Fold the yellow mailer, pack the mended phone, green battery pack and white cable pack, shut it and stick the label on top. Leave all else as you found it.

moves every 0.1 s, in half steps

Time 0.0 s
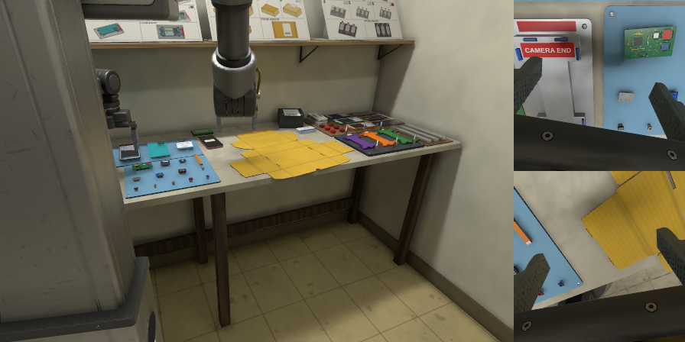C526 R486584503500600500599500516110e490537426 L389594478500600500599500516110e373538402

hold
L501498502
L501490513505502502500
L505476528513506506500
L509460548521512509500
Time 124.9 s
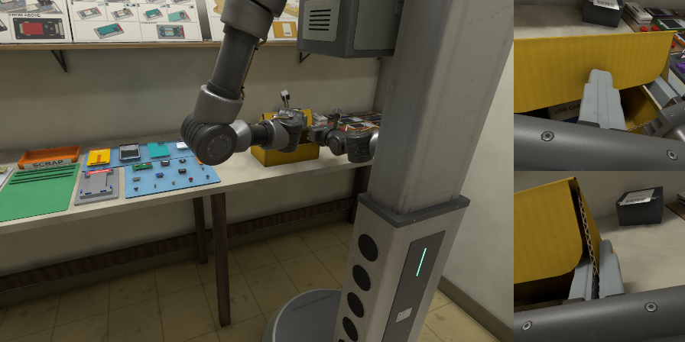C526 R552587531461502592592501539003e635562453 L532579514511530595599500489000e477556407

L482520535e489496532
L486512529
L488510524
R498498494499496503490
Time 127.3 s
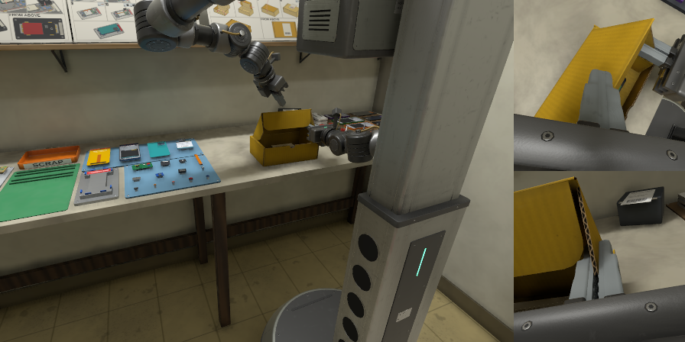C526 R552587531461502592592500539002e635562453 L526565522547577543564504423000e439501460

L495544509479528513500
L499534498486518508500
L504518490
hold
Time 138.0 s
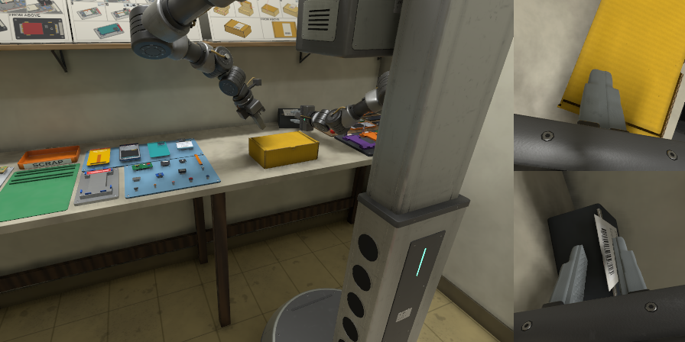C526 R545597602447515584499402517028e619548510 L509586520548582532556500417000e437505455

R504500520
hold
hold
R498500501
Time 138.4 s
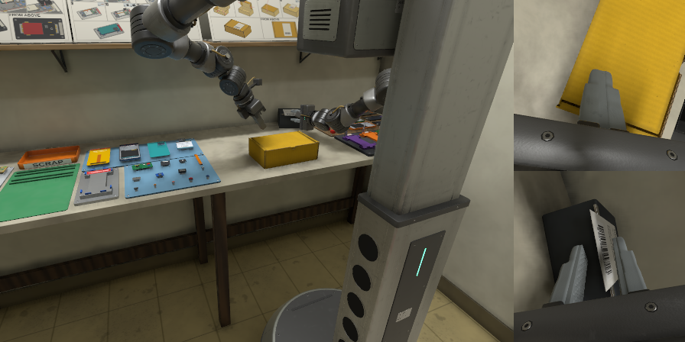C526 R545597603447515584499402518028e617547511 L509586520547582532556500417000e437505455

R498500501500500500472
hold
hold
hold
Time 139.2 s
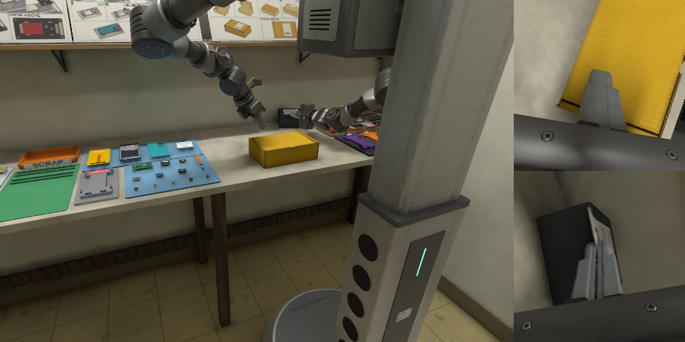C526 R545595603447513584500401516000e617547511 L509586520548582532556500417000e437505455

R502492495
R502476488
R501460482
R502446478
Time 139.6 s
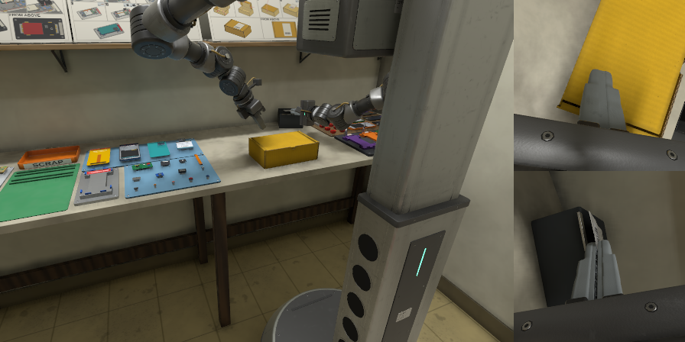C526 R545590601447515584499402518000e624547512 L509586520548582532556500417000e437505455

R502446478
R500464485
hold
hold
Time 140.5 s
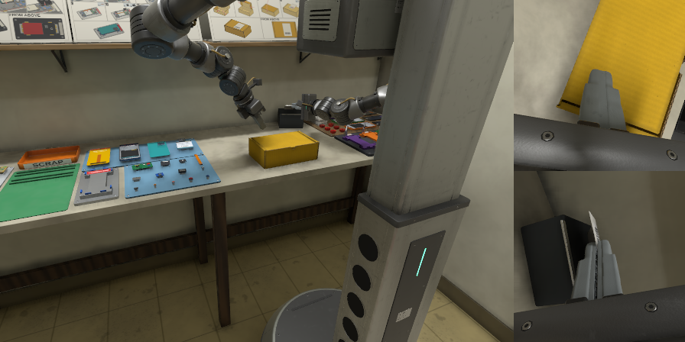C526 R545584599447515584499402518000e631547512 L509586520548582532556500417000e437505455

hold
hold
hold
R508496456500494500500e538504491
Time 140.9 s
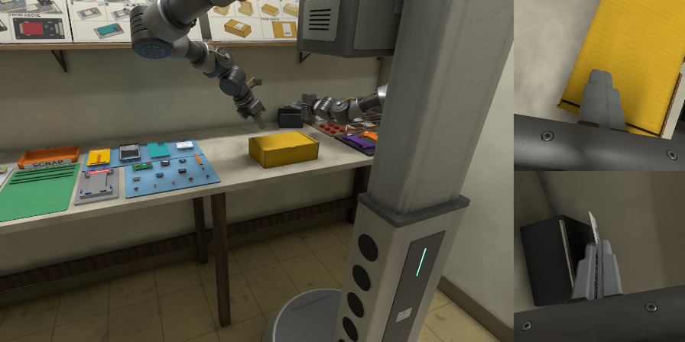C526 R545584599447515584500402518000e631547513 L509586520548582532556500417000e437505455

R514494412500488500500e569510479
R520496382500486500500e581514465
R515494382501486502500
R508496380501484502500
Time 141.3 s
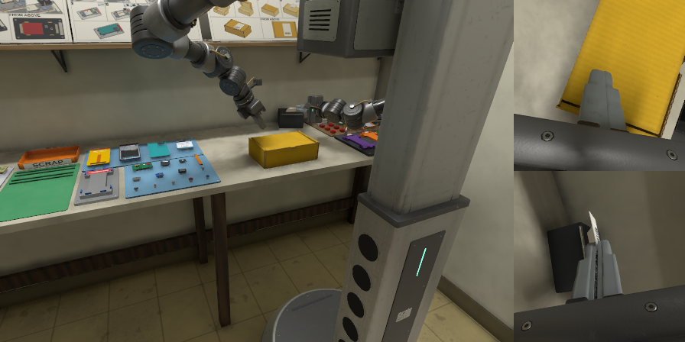C526 R548583579441515579498402518000e645549507 L510586520548582532556500417000e437505455

R504500382500484500500
R503502383502484499500
R503502383502486499500
R504500382501486502500e536508460
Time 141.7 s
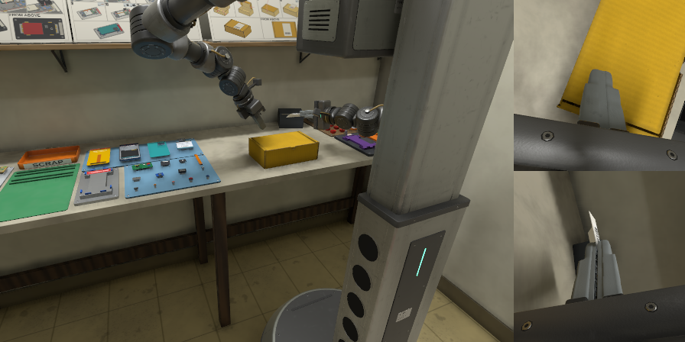C526 R549583556433516572496402517000e654552498 L509586520548582532556500417000e437505455

R502500381501484502500
R501502383501484502500
R498504382500486500500
R486504385500486500500
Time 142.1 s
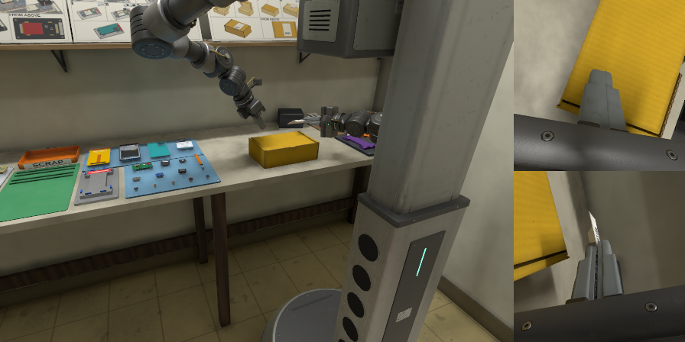C526 R549583533426515565495402517000e660553490 L509586520548582532556500417000e437505455

R471504389500484500500
R442506409501484502500
R422512430500486500500e441520483 L503502503
R438518464500492500500 L520508512
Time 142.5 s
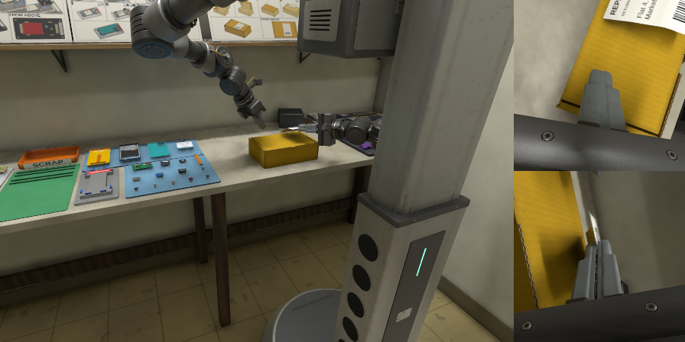C526 R540585514420515557493402516000e654557483 L510586520547582532556500417000e437505455

R473526487 L540516520
R499532498500498500500 L553518526
R507534495 L559518528
R506532493 L557518529
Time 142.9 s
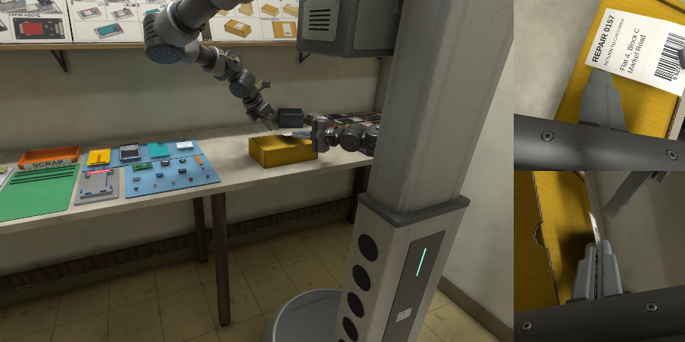C526 R536590512418515556493401516000e650558481 L519589525548582532556500417000e444509462

R504528490 L553522526
R501518493 L542526520
L532532515
L518528508
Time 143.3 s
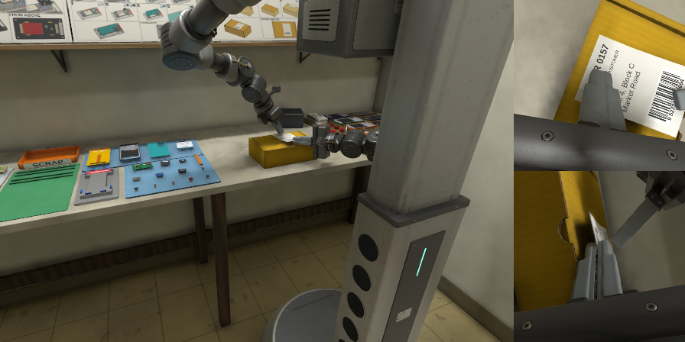C526 R537594511418515556493402516000e650558480 L527595529548582532556500417000e452514467

L507520501
L499512498
hold
hold
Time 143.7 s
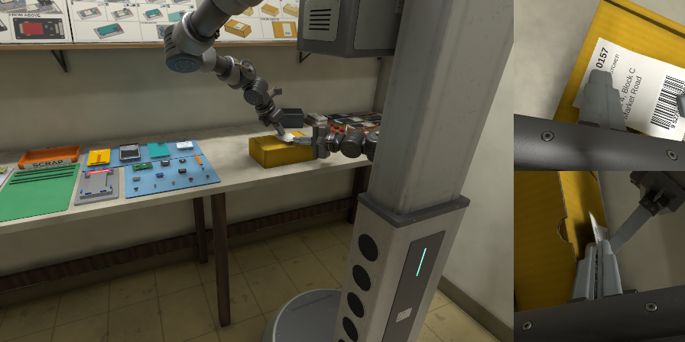C526 R537594511419515556493402516000e650558480 L528596530548581533556500417000e453515467

R500500500500500500510
hold
hold
hold
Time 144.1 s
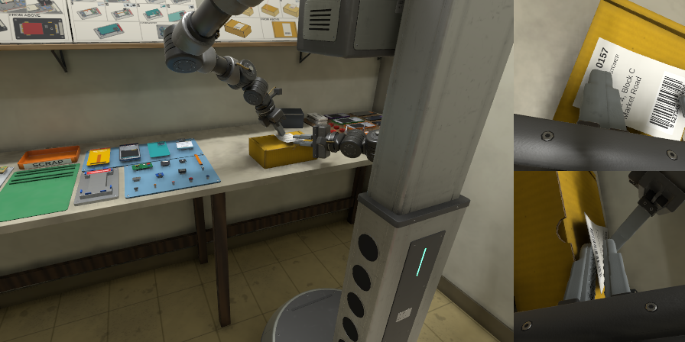C526 R537594511419515556493401515010e650558480 L528596530548581533556500417000e453515467

R518500486
R552498464
R589492447499500498513 L499498498e499490507
R607480451 L499470498
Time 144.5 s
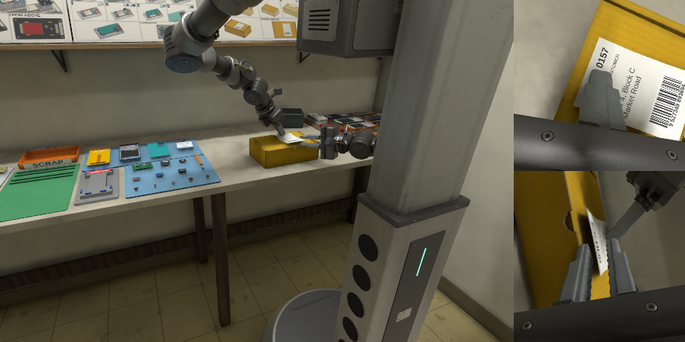C526 R545592505418514556493401515021e657557477 L528596529548581532556500417000e453515467

R616476473499500498515 L506460487
R616468503 L522480457
R615468523501500502514e599442532 L524516443
R614468532 L513534462
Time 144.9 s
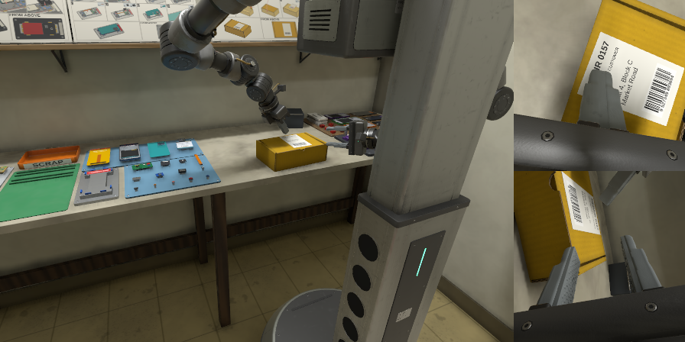C526 R568587504419515556492402516050e678548478 L532592523547582532556500417000e451514465

R588476527 L503534490
R548488517 L501526502
R513496506 L501514502
hold
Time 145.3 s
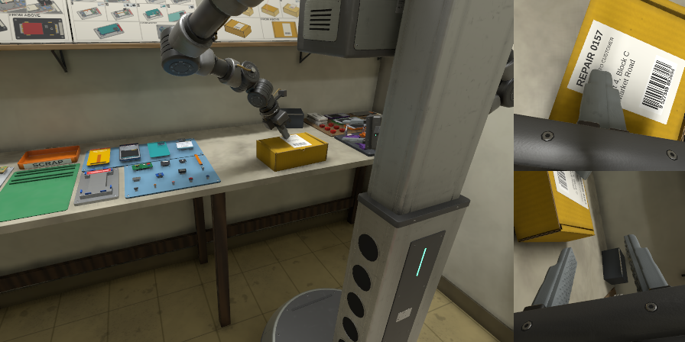C526 R580584507418515556493402516050e687541481 L532596521548581533556500417000e451516464

L500498500
R500502504 L500470500
L508462482
L523478450e489496489
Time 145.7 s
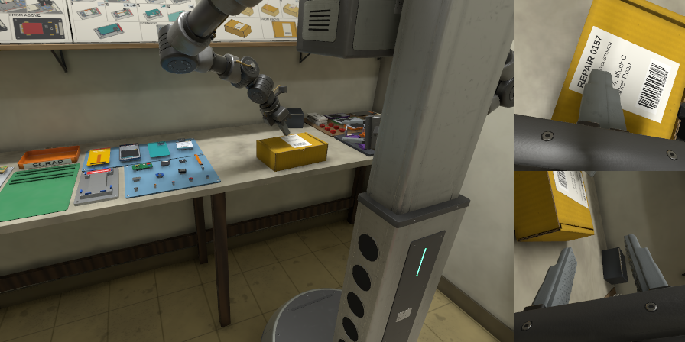C526 R580584508419515556493402516050e687541481 L532591521548582533556500417000e450515464

L528514435
L516532459
L504536488
L500528500
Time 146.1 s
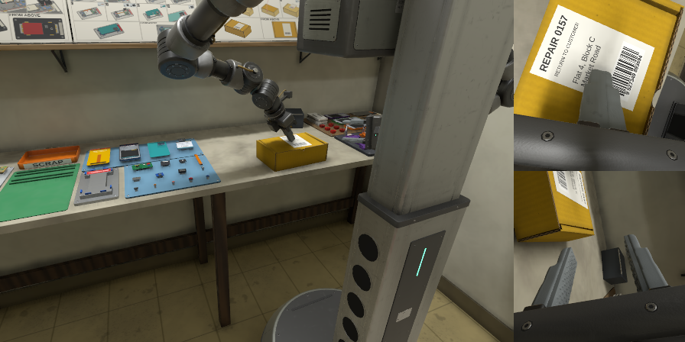C526 R580584507419515556493401516050e687541481 L536596512547582532556500417000e450518461

L501514502
L497514499
L497498499
L497472499
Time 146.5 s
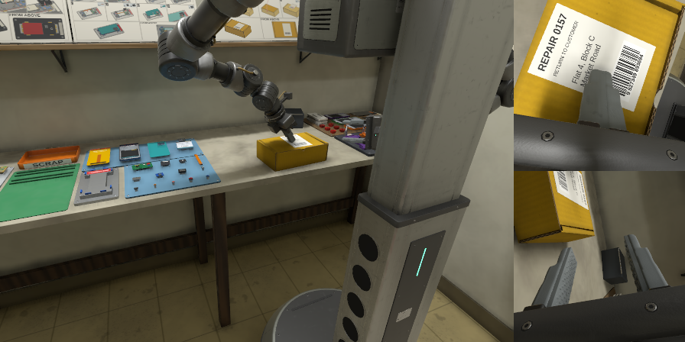C526 R580584507419515556493401516050e687541481 L536596512548582533556500417000e451519461

L483448496498500501517
L456434487
L433434477500500500533e439442473
L423436475
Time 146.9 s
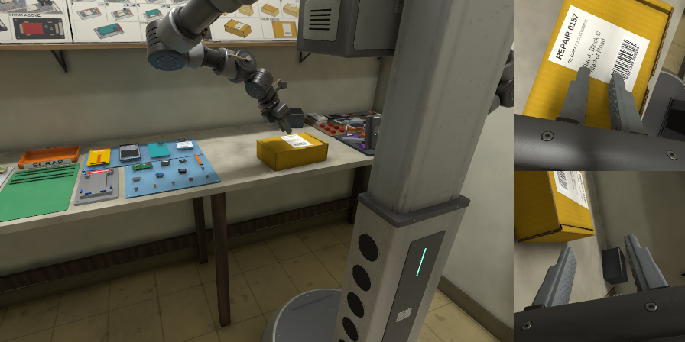C526 R580584507418515556493401516050e687541481 L529585510547582532556500417028e443511458

L423436475500500500522
L424438477
L441452481
L470474489
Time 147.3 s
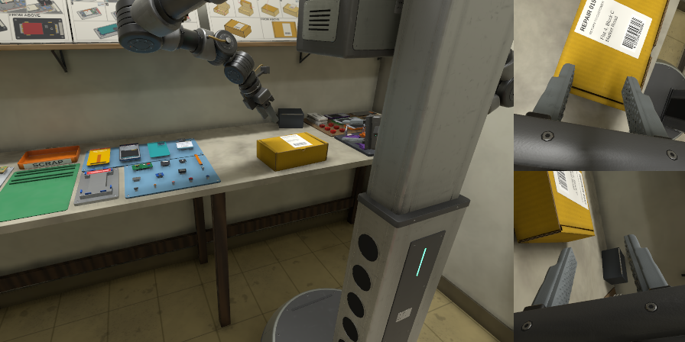C526 R580584507419515556493401516050e687541481 L514573506547582533557500418050e431500449

hold
hold
hold
hold
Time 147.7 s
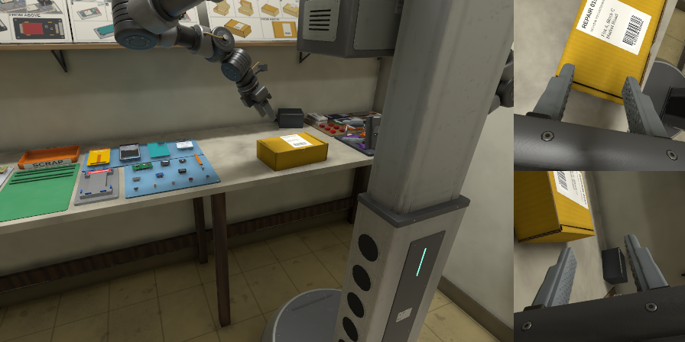C526 R580584507419515556493402516050e687541481 L513572505547582532556500417050e431499448

L531516503500500500488
L565530506500498500475
L587540508e552546555
L586540511500496500474
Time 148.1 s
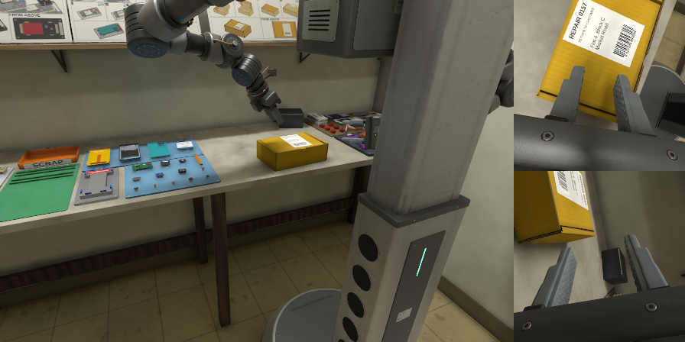C526 R580584507419515556493401516050e687541481 L523577506547582533557500418025e437505455

L581544508
L578550507500496500487
L572558508
L559562509500496500500
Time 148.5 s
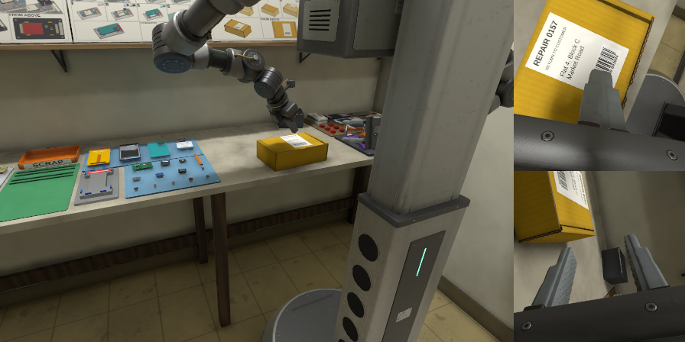C526 R580584507419515556493402516050e687541481 L539587508547582534559500419000e449516462

L538558504
L514546503e521526498
L500532500
L497520499
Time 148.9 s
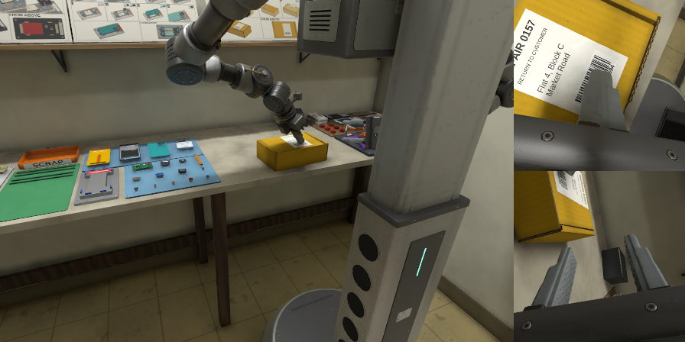C526 R580584507419515556493402516050e687541481 L544596509546582534560500420000e455522462

L499510498
L499506498
L499484498
L495456498499500503517
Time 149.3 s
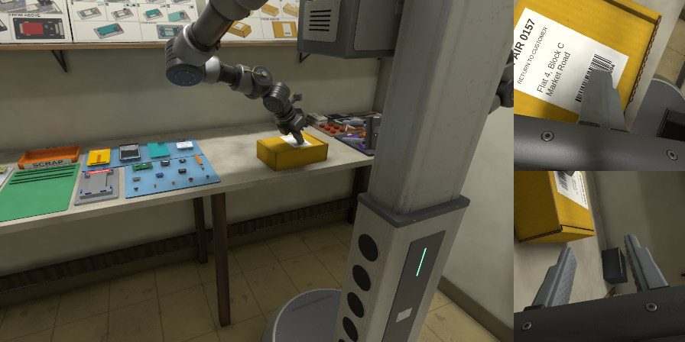C526 R580584507419515556493401516050e687541481 L544596509546582534560500420000e454522462

L470436490
L444432479500500500533
L426436471e431440467
L424436472500500500524e431436463
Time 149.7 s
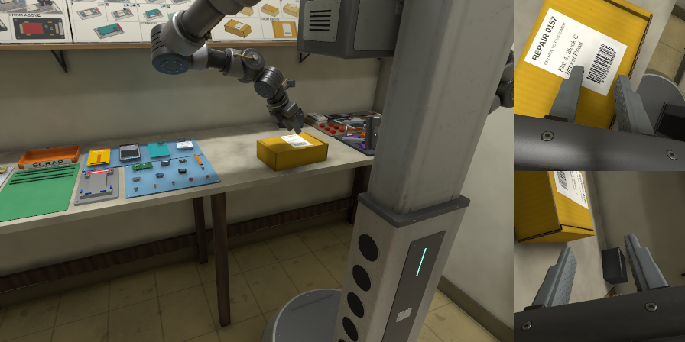C526 R580584507418515556493401516050e687541481 L535583505546582535560500420033e445513459

L424438472e433436458
L429442474
L455462484
L482484492
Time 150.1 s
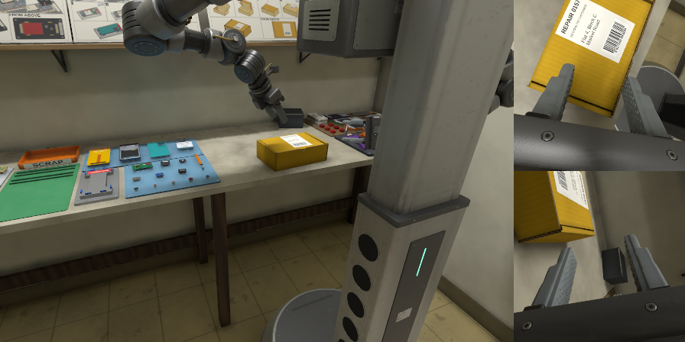C526 R580584507419515556493401516050e687541481 L522572501545582535560501420050e434502451

hold
hold
hold
hold
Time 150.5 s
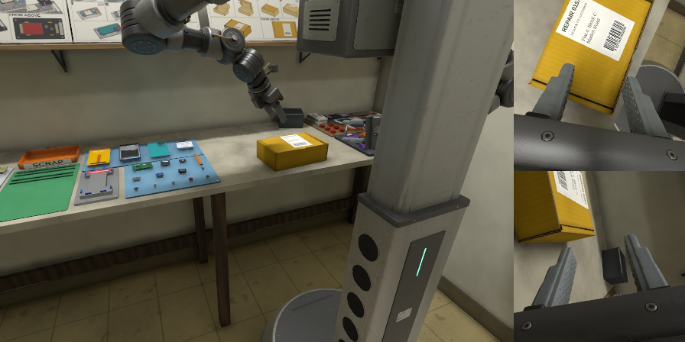C526 R580584507419515556493402516050e687541481 L522572500545582534560500420050e434502451

hold
hold
hold
hold
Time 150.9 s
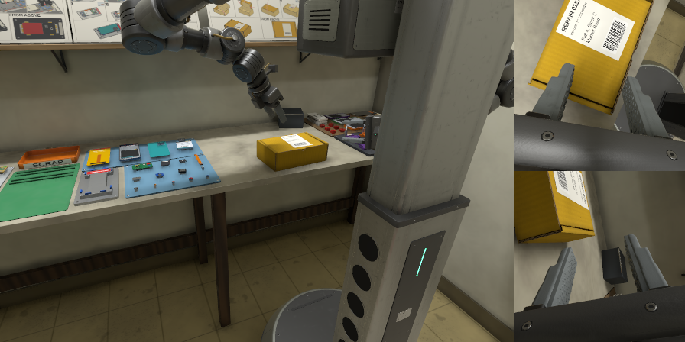C526 R580584507419515556493401516050e687541481 L522572500545582534560500420050e434502451

hold
hold
hold
hold
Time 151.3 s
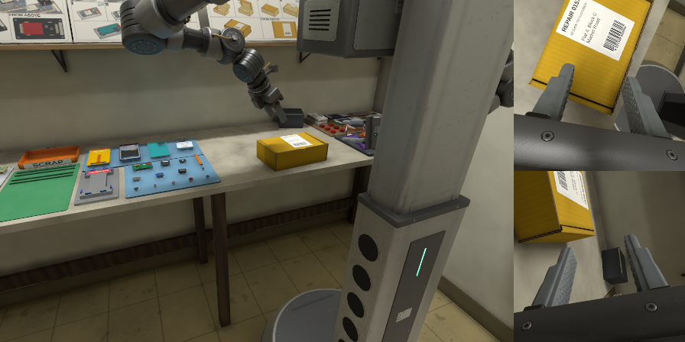C526 R580584507419515556493401516050e687541481 L522572500545582534560500420050e434502451

done
